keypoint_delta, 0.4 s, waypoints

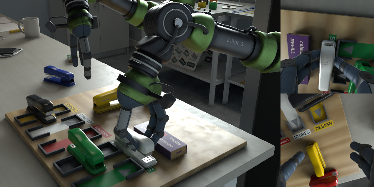R -156 287 837, 0 100 0, -36 0 93, 90, tips 0 -54 145, 12 52 147, -12 52 147. L 1 351 565, 4 100 3, -80 5 -60, 21, tips 0 19 145, 12 -19 146, -12 -19 146. Camera 1160, 0 40 92, 100 1 0

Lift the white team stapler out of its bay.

R500499500501500496498500505t500500500i500500500m500500500 L504488504512498508488500490t500479490i500517493m500517493
